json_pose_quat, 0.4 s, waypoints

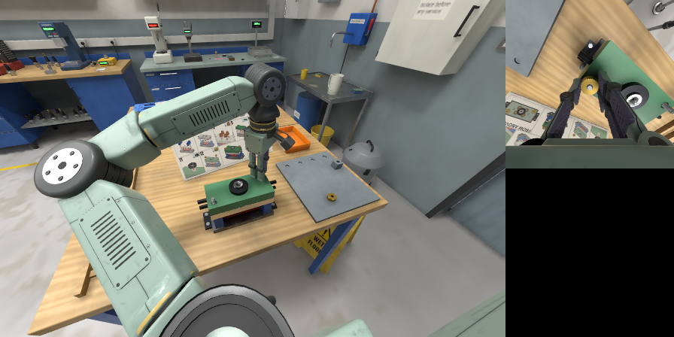R 579 -174 143, 0 0 -100, -62 79 0, 27. Base. Camera 234 -28 496, 69 -24 -68, -33 -94 0
{"arm": {"position": [0.579, -0.174, 0.143], "rotation": [0.001, 0.325, -0.946, 0.001], "gripper": 0.027}, "base": [0.000, 0.000, 0.000]}

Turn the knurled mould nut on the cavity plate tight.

{"arm": {"position": [0.580, -0.172, 0.143], "rotation": [0.000, 0.219, -0.976, -0.003], "gripper": 0.016}}
